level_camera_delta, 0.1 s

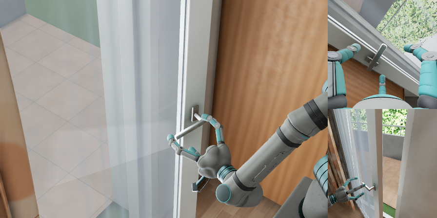R 99 1251 1265, -55 0 84, -15 -98 -9, 134, tips 0 -78 180, 66 38 180, -66 38 180. Camera 2302, 1 67 74, 100 -1 0

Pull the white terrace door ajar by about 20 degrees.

R520501469500500500550t500474500i523514499m477514500
